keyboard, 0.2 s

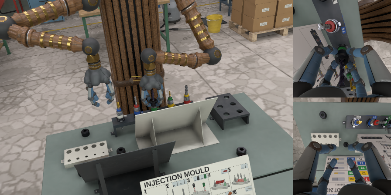R -297 757 1232, 1 100 0, 86 -1 -52, 58, tips 0 -39 179, 39 0 179, 0 39 179, -39 0 179. L -49 901 1397, 1 100 0, -65 1 76, 44, tips 0 33 179, 33 0 179, 0 -31 179, -32 0 179. Base. Camera 1884, -5 53 85, 100 10 0

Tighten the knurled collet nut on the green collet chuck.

R> x1 L> a1 r1 e23 x17 thumb 0 -8 -4 index -12 0 -6 middle 0 12 -6 ring 12 0 -6
